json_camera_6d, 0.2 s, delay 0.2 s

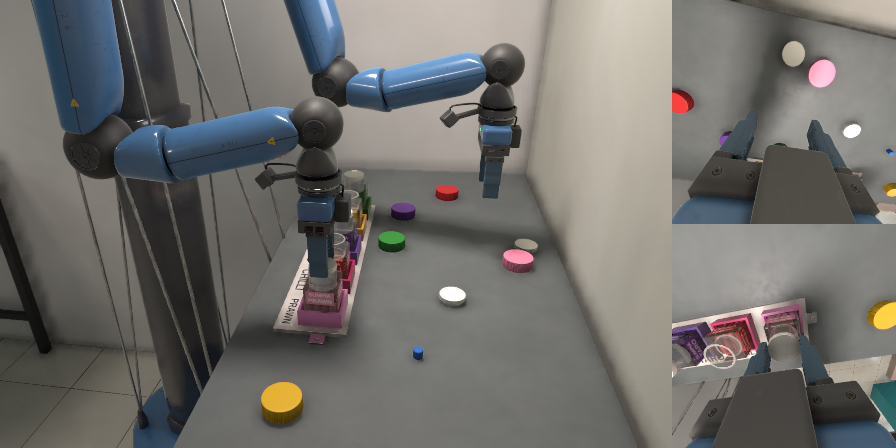R -22 59 835, 2 89 46, -16 45 -88, 43. L 297 -79 1021, 2 89 46, -16 45 -88, 72. Base. Camera 541, -2 -89 -45
{"right": {"position": [-0.022, 0.059, 0.835], "rotation": [0.986, 0.056, -0.156, -0.164, 0.454, -0.876], "gripper": 0.043}, "left": {"position": [0.297, -0.079, 1.021], "rotation": [0.986, 0.053, -0.157, -0.164, 0.453, -0.876], "gripper": 0.072}, "base": [0.000, 0.000, 0.000]}

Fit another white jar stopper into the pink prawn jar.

{"right": {"position": [-0.023, 0.059, 0.835], "rotation": [0.986, 0.057, -0.156, -0.165, 0.453, -0.876], "gripper": 0.061}, "left": {"position": [0.297, -0.079, 1.021], "rotation": [0.986, 0.052, -0.158, -0.164, 0.452, -0.877], "gripper": 0.072}, "base": [0.000, 0.000, -0.001]}
